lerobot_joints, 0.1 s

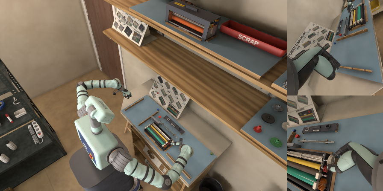R joints 36 57 -30 79 123 -76 63, 511 -257 44, -35 82 -46, 80 0 -60, 16, tips 13 19 104, 13 58 105, 5 37 54. L joints 38 85 -31 113 110 -61 6, 466 300 150, 1 0 -100, -71 71 -1, 0, tips 18 -37 68, 15 -39 104, 5 -36 63. Torso joints 247. Base. Camera -89 -680 1418, 40 54 -74, 78 -63 -3
{"right_j1.pos": 36.3, "right_j2.pos": 56.8, "right_j3.pos": -29.7, "right_j4.pos": 79.3, "right_j5.pos": 123.1, "right_j6.pos": -76.3, "right_j7.pos": 62.5, "right_grip.pos": 20, "right_thumb_x.pos": 13.0, "right_thumb_y.pos": 19.2, "right_thumb_z.pos": 104.2, "right_index_x.pos": 13.0, "right_index_y.pos": 57.9, "right_index_z.pos": 105.1, "right_middle_x.pos": 5.4, "right_middle_y.pos": 37.1, "right_middle_z.pos": 53.7, "left_j1.pos": 37.7, "left_j2.pos": 84.8, "left_j3.pos": -30.6, "left_j4.pos": 113.3, "left_j5.pos": 110.0, "left_j6.pos": -61.4, "left_j7.pos": 5.8, "left_grip.pos": 0, "left_thumb_x.pos": 17.7, "left_thumb_y.pos": -36.8, "left_thumb_z.pos": 67.8, "left_index_x.pos": 14.9, "left_index_y.pos": -38.6, "left_index_z.pos": 104.1, "left_middle_x.pos": 5.4, "left_middle_y.pos": -36.5, "left_middle_z.pos": 62.9, "t1.pos": 247.2, "forward.pos": 0.0, "left.pos": 0.0, "turn_left.pos": 0.0}

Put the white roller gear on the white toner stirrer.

{"right_j1.pos": 36.3, "right_j2.pos": 56.6, "right_j3.pos": -29.9, "right_j4.pos": 79.7, "right_j5.pos": 122.6, "right_j6.pos": -75.9, "right_j7.pos": 63.0, "right_grip.pos": 1, "right_thumb_x.pos": 13.9, "right_thumb_y.pos": 28.2, "right_thumb_z.pos": 102.4, "right_index_x.pos": 13.9, "right_index_y.pos": 50.0, "right_index_z.pos": 103.0, "right_middle_x.pos": 5.4, "right_middle_y.pos": 37.1, "right_middle_z.pos": 53.6, "left_j1.pos": 37.7, "left_j2.pos": 84.8, "left_j3.pos": -30.6, "left_j4.pos": 113.3, "left_j5.pos": 110.0, "left_j6.pos": -61.4, "left_j7.pos": 5.8, "left_grip.pos": 0, "left_thumb_x.pos": 18.4, "left_thumb_y.pos": -36.7, "left_thumb_z.pos": 68.4, "left_index_x.pos": 14.7, "left_index_y.pos": -39.7, "left_index_z.pos": 105.1, "left_middle_x.pos": 5.4, "left_middle_y.pos": -36.2, "left_middle_z.pos": 62.8, "t1.pos": 247.2, "forward.pos": 0.0, "left.pos": 0.2, "turn_left.pos": 0.0}
